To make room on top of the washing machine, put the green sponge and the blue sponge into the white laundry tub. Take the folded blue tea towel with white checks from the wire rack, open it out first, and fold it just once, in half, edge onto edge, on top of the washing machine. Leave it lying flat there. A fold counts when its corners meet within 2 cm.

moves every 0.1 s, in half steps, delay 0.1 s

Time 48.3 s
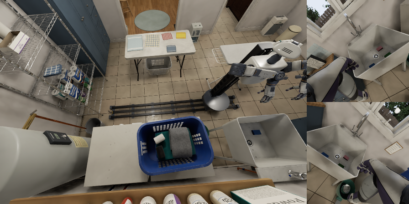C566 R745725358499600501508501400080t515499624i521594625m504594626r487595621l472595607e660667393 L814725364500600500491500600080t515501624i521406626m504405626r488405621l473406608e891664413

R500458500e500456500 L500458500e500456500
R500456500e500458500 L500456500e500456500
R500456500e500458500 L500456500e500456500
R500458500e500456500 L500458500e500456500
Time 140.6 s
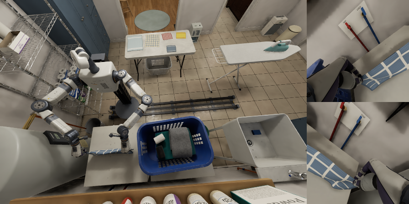C566 R336750237502599484509484402000t515538625i517553626m506545563r490543556l478541551e271681319 L429750245502599483492517598000t515461625i517446626m507455563r490457556l478459551e475713345

R494548561491500499500e468516511 L494550561493500500500
R495550564491500499500e468522511 L495550564491500499500
R494552566489500498500e469534510 L495550564489500498500
R492552565488500500500e472538509 L494550566487500499500
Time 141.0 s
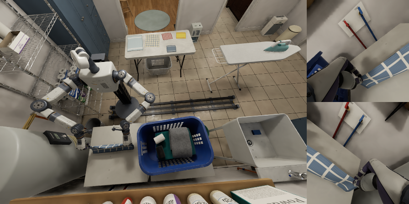C566 R335758248502598478508478403000t515538625i517553626m506545563r490543556l478541551e266684321 L428759256502598478492522597000t515461625i517446626m507455563r490457556l478459551e480717352

R492552565487500499500e474542508 L494550566485500498500
R494550566483500497500e476546509 L496552567485500498500
R493550568480500498500 L496552567482500499500
R494550566480500498500 L494550566482500499500
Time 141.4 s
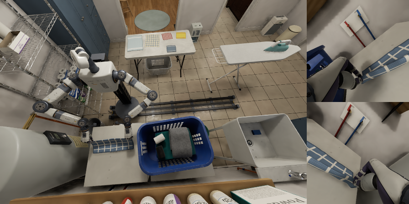C566 R334770263503594466508466406000t515539625i517553626m506545563r490543556l478541551e259695323 L427770271503594466492534594000t515461625i517446626m507455563r490457556l478459551e487724365

R494542557482500499500 L494542557482500499500
R496538551487500499500e498540503 L496536551485500498500
R495532544489500498500 L497532545489500498500
R496528539491500499500 L497528540493500500500
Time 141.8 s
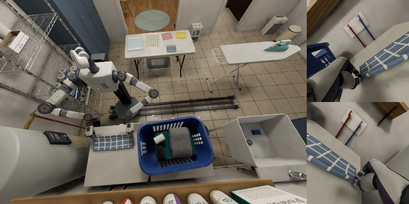C566 R333778274504590456508456411000t515539625i517553626m506545563r490543556l478541551e257704325 L426777282504590456492544589000t515461625i517446626m507455563r490457556l478459551e489729373

R494526538493500500500e491542511 L497526537493500500500
R497524537494500499500e486546515 L498524536494500499500e504510521
R497522533494500499500 L497522533494502499500e503506518
R496518526494500499500 L498518527494500499500e503506515
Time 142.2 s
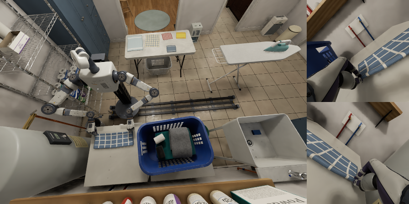C566 R332782281504587452507452413000t515539625i517553626m506545563r490543556l478541551e255712327 L425782289504587452493549587000t515461625i517446626m507455563r490457556l478459551e490731378

R498510515 L500512516e502504508
hold
hold
hold
hold
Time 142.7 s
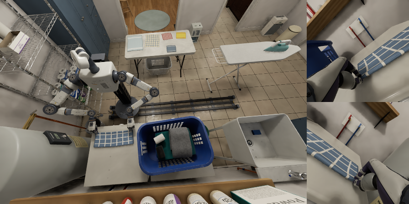C566 R332784283505587450507450414000t515539625i517553626m506545563r490543556l478541551e255713327 L425784291504587450492550586000t515461625i517446626m507455563r490457556l478459551e490732379

hold
Rt503528487i505472486m500500501 Lt503473487i505528486m500500501r500500501
Rt502513494i502488494m500499505r500499502l500499501 Lt501488494i502513494m500501505r500501502l500501501
Rt500495498i499508500m500499509r500498507l501498506 Lt500505499i499492500m500501509r500501505l501502505
Rt500489499i498513499m500501508r500498505l500498505 Lt500511500i499488499m499499507r500502505l501502508
Rt500487500i498514499m500500503r500499503l500499503 Lt500513500i499487499m499500506
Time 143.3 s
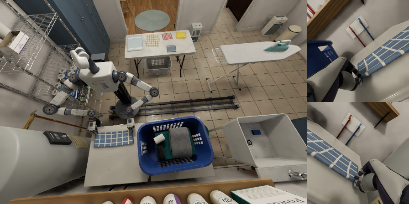C566 R332784283505587450507450414000t515537624i516556626m507544570r490541561l479540555e255713327 L426784291505587450492550586000t515463624i516443626m507456570r490458560l479460554e490732379

Rt500491501i499509500m500500502r500500502l500500502 Lt500509500i499492499m500500502r500500502
Rt500497500i500503500r500500502 Lt500503500i499497500m500501501r500500502
Ri500499500m500500502r500500502l501500502 Lm500501501l500500501
Rt500501500r500500502l501500502 Lt500499500r500500502
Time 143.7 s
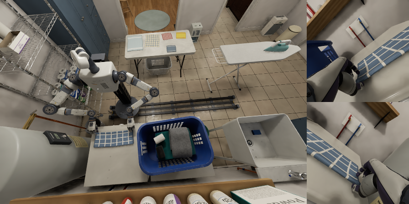C566 R332784283505587450507450414014t515527624i515568625m507544573r490541563l478539557e255713327 L426784291504587450492550586014t515474624i515433625m506456573r490459563l479461559e490732379

Ri500499500m500500501r500500502 Li500501500r500500502
Rr500500502
Lr500501501
Lr500501501
hold
R499494506 L499494506
R498482515 L498482515
R498468524 L498466524
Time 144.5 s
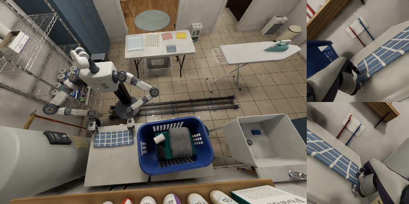C566 R332783283505587450507450414013t515527624i515567625m507544574r490540566l479539559e255713327 L425783291504587450492550586013t515473624i515434625m506457574r490460566l479461560e490732379

R496456530 L499456530
R492448525503500502500 L505448526504500500500
R483440513511500502500e469452517 L514442515511500502500
R474432496520500502500e460432525 L527430502520500502500
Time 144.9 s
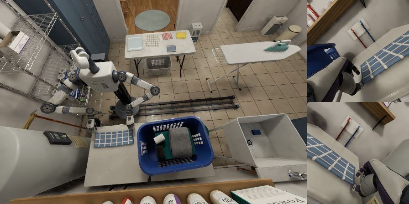C566 R331775288504587451507451413013t515527624i515567625m507544574r490540566l479539559e252710330 L425775296504587451492549587013t515473624i515434625m506457574r490460566l479461560e493728382

R464420482526500504500 L538422490527500502500
R460418477530500504500e453416544 L541418485531500502500e510460506
R462422478528500503500e463424543 L540422484528500503500e512442503
R470436480525500501500 L532436489524502502500
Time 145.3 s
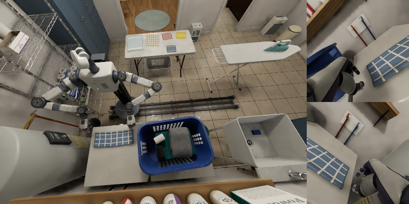C566 R324760286502594466508466406013t515527624i515567625m507544574r490540566l479539559e243695336 L432760296504594466492534594013t515473624i515434625m506457574r490460566l479461560e497717384

R479452485518500501500 L527452490517500503500
R488474493512500500500 L514476496512500503500
hold
R498498499
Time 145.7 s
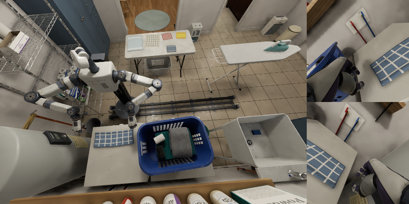C566 R319750284502598479508479403013t515527624i515567625m507544574r490540566l479539559e239687342 L438750294502598479492521597013t515473624i515434625m506457574r490460566l479461560e498709384

hold
hold
hold
hold
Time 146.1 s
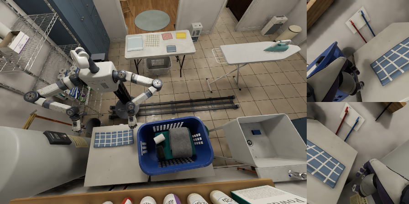C566 R319750284502598479508479403013t515527624i515567625m507544574r490540566l479539559e239687342 L438750294502598479492521597013t515473624i515434625m506457574r490460566l479461560e498709384

hold
hold
hold
hold
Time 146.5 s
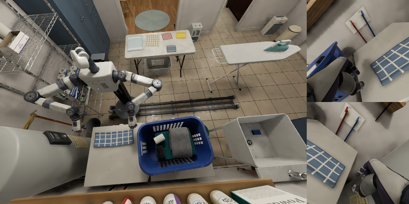C566 R319750284502598479508479403013t515527624i515567625m507544574r490540566l479539559e239687342 L438750294502598479492521597013t515473624i515434625m506457574r490460566l479461560e498709384

done
